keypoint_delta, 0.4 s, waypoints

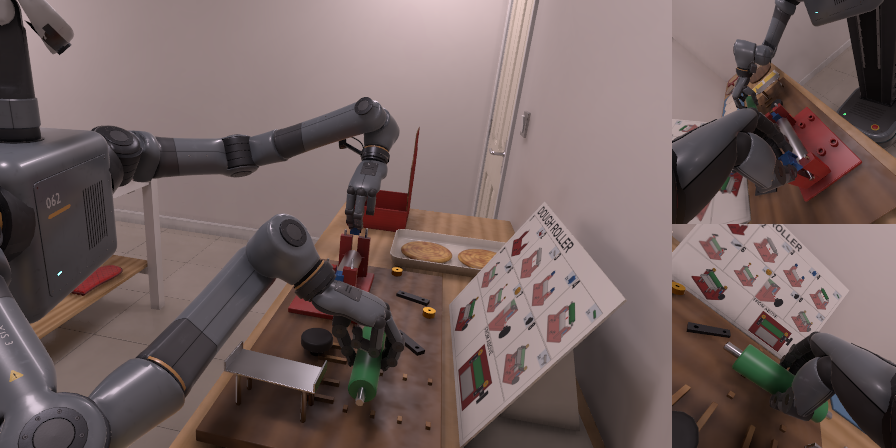R 79 425 606, 19 98 -5, 96 -20 -20, 32, tips 16 22 123, 26 70 125, 6 71 124, -13 42 57. L 69 342 996, -1 100 1, 26 -1 97, 16, tips 17 -28 123, 25 -61 125, 6 -61 125, -13 -42 56. Camera 509, 2 33 94, 100 -7 0

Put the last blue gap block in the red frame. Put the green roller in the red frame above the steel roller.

R499500500515496497487502503t510551473i497469488m500473488r500501500 L499507499496500487504499516t502485495i499509497m500507497r500500500
